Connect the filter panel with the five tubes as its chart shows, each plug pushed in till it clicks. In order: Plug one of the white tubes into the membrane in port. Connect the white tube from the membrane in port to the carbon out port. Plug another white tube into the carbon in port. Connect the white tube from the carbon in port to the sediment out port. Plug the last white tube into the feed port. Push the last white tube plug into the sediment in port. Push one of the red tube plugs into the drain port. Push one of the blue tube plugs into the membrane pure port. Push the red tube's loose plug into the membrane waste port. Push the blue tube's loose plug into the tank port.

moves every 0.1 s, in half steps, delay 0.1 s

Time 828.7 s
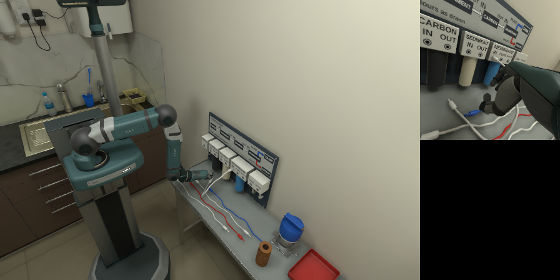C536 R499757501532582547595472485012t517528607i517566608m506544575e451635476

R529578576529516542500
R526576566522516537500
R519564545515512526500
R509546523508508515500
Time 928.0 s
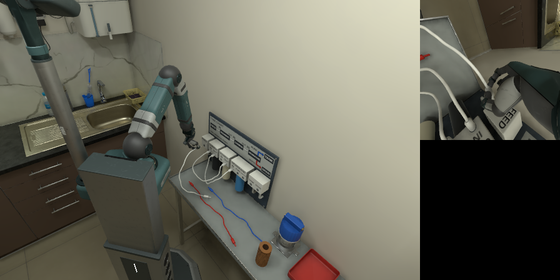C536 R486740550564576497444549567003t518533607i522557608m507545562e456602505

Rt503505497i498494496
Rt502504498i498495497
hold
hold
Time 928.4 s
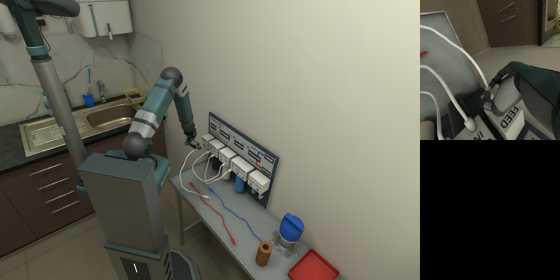C536 R486741550564576497445549567003t520533607i518557608m507545562e456603505

hold
hold
R503500506
R507500511
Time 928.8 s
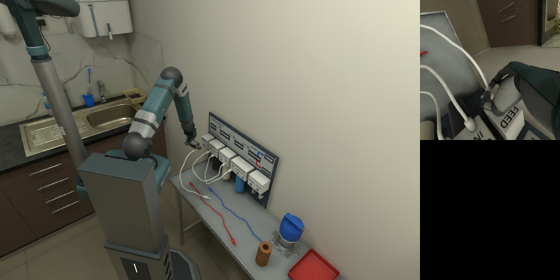C536 R487741550564576497445549567003t520533607i518557608m507545562e456603505

R509498511
R511498509
R511500509500502500500
R511500507
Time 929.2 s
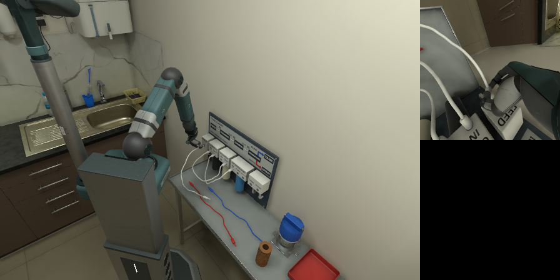C536 R489740553564576496445549568003t520533607i518557608m507545562e457604505

R511500507t499505497
R511498507500502500500
R509498505t499506497i501494497
Ri502493497
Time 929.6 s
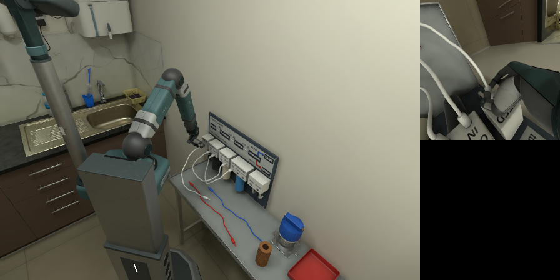C536 R491740554564577496446549568003t520533606i518558608m507545562e458605505

Rt499507497i502492496
Rt499509496i502491495
Rt499510495i501490494
hold
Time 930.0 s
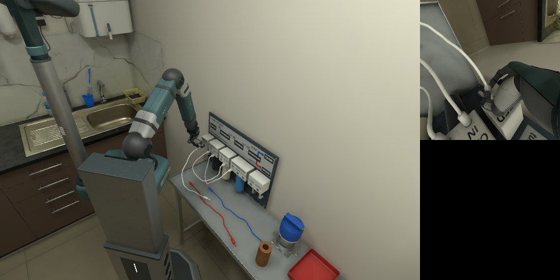C536 R491740554564576496446549568003t520533606i519558608m507545562e458605505

Rt499511494i501488493m500500501
R505500505t500519489i504482488
R509500507t501522486i505479485
R511498509t501523485i505478484
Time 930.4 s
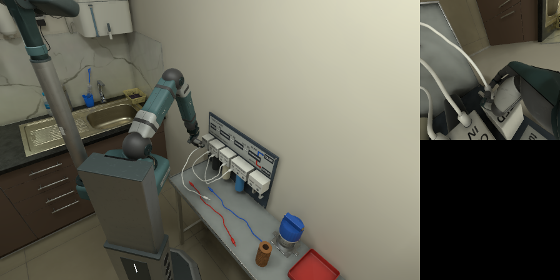C536 R491741554564576495446549568003t519533606i518558608m507545563e458605505

R515498510500502500500
R513498508
R513496508
R515496510502502500500
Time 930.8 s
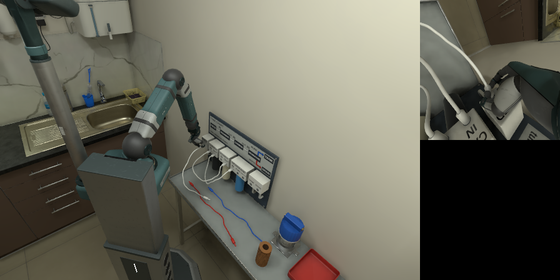C536 R492740555564576495446550568003t520534607i519558608m507545563e459605505

R519498510
hold
hold
hold
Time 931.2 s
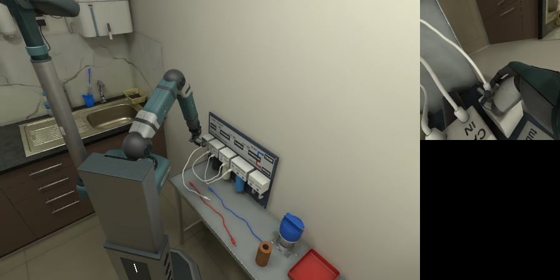C536 R494740556564576495447550569002t520534606i519558608m507545563e459606505

R504498500t500520488i504479485m500500499
R500498498t500510495i502489494m500500499
R495498495t500499500i500501500m500500501
R485500490500498500500t500497500i499503500m500500501
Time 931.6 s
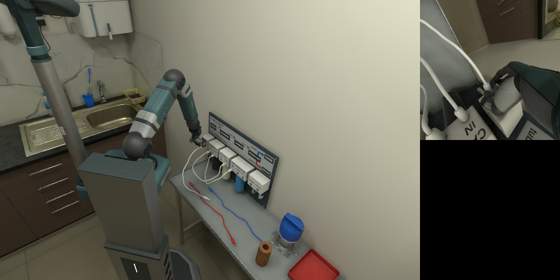C536 R493740555564576495447549569003t519534606i519559609m507545563e459605505

R474502483500496500500t501495502i499505500
R466502480500496500500t499504498i500495497m500499511
R474504485500496500500t499513495i502487494m500499508
R483504490t500519490i503482490m500499503
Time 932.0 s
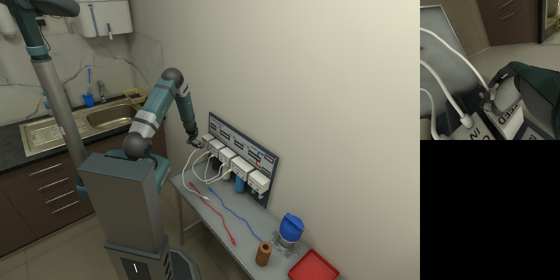C536 R488741552565576497445549567000t519536605i519556606m507544571e457604505

Rt499502501i500497502m500500503
Rt500501499i500498499
R498500498t501511493i502489493m500500501
Rt503521485i505480485m500500497
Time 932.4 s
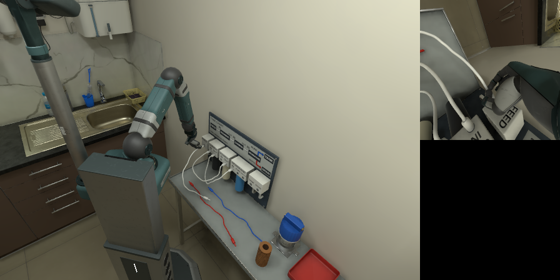C536 R487741551565576497445549567000t518537605i519553607m507543573e457604505

Rt503523483i505479483
R502500500t503524483i505478483m500500497
R504500502m500500497
R507500505500502500500t504525482i506477482m500500497
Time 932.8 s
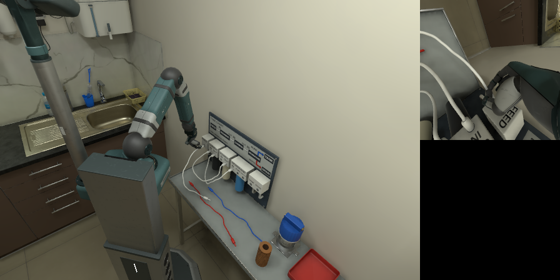C536 R487741551564576497445549567000t518538606i519553608m507544569e457604505

R511500507i506477481m500500497
R513500510m500500497
R516500514t504526481m500500497
R518500516
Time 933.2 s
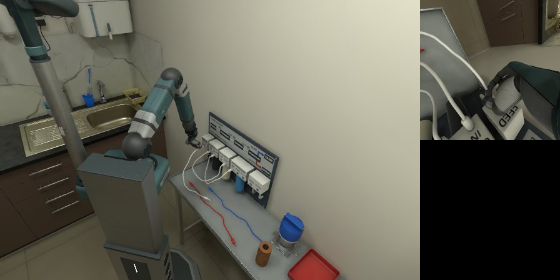C536 R488741552564577496445550567000t518538606i519552608m507544565e457604505

R520498518m500501498
R521498523502502500500
R525498527
R527498529
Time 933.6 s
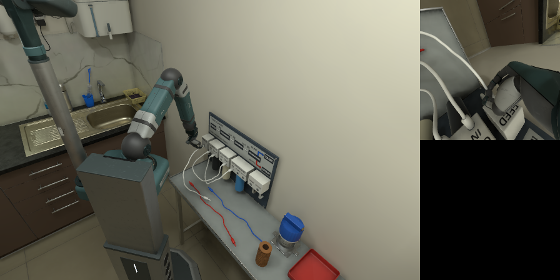C536 R489741552564577495446550568000t518538606i519553608m507545563e458605505

R527498529
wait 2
R527498531
R528498534
R528496534
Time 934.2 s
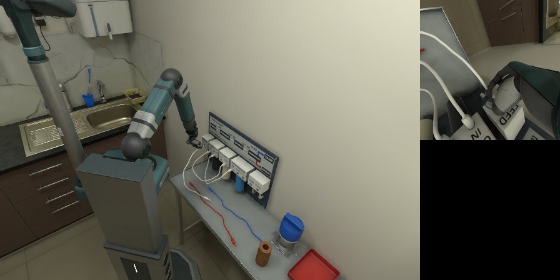C536 R489741552564577495446550567000t518538606i519553607m507545563e458605505

R528496536
hold
R525500531
hold
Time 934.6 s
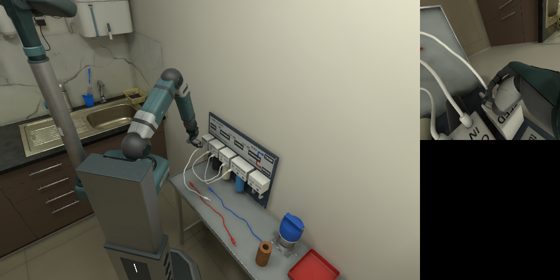C536 R490740553564577495446550568000t518537606i519553607m507545563e458605505

hold
R519500524t503523485i505479484
R510500519t501512493i502492493m500499505
R503500512502498500500t499497500i499507499m499501507
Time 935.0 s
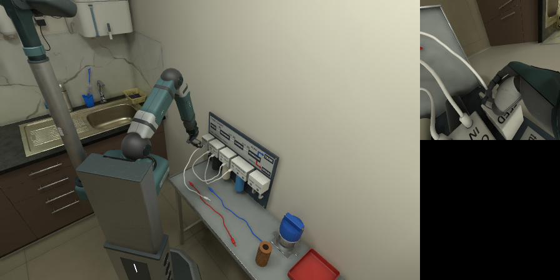C536 R489740553564577495446549568000t518537606i519552607m507544564e458604505

R495496507500496500500t499491500i498513500m499499510
R479480506500494500500t499489501i498515501
R460464499500492500500t498489502i499509502m500499504
R447460470504496500500t499496501m500500502
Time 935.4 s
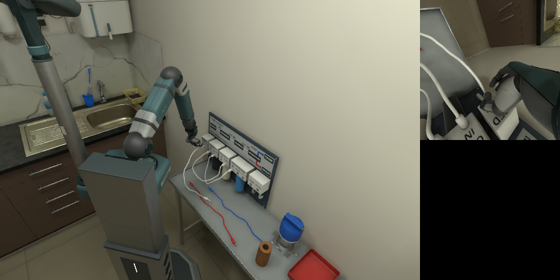C536 R485736553565576498443549566012t517528606i517567607m506543573e454600504

R443468439506500501500t500500501i500499500
R452492410508508501500t500502500
R462516393510514503500
R477534387507522505500
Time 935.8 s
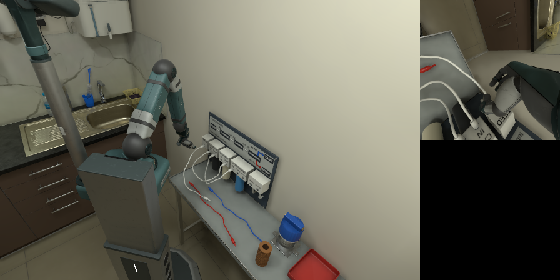C536 R474734535564577500446544572012t517528607i517566608m506543574e451593499

R487546388505528507500
R499556391503534508500
R506562396503540512500
R516568401501546512500
